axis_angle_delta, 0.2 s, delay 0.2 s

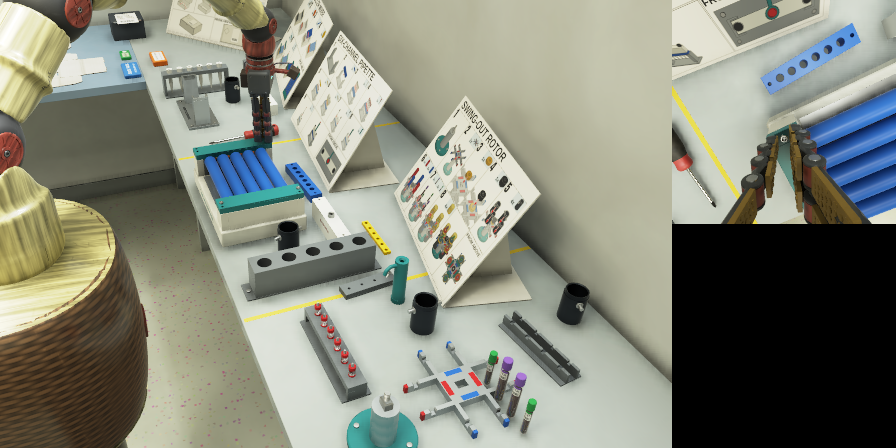R 573 546 124, 1 0 -100, -38 -92 0, 13. Base. Camera 205 -851 886, 31 75 -59, 93 -36 3

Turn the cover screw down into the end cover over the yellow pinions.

position: 0.1 -0.6 0.0; rotation: -0.01 0.00 1.00 50.5; gripper: 0.7
base: 0.0 0.0 0.0
